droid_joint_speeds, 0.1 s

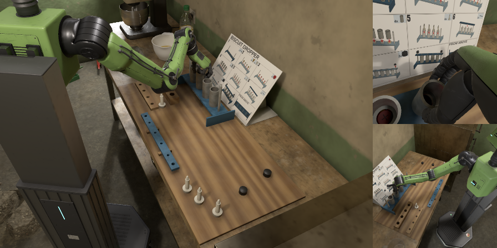R joints 27 31 78 -100 95, 538 -471 159, 22 12 -97, -23 -96 -17, 45, tips 14 18 124, 24 77 125, 7 78 125, -10 41 59. Torso joints 887. Base. Camera -754 -552 969, 74 9 -66, 12 -99 0

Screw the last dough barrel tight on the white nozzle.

[-0.42, 0.10, 0.46, 0.72, -1.69, 0.44, 0.009, -0.034, -0.003, 0.007, 0.021, -0.001, 0.000, 0.020, -0.003, 0.000, -0.010, 0.029, 0.000, 0.000, 0.000, 0.00]
